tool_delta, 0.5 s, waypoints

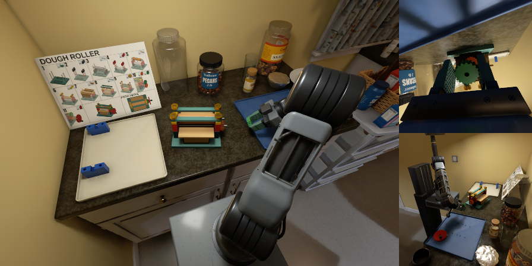R 224 530 481, -73 68 2, -2 0 -100, 40. Base. Camera 602, 0 78 63, 100 0 0

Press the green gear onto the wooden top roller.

R447503538498452499490 B500500500
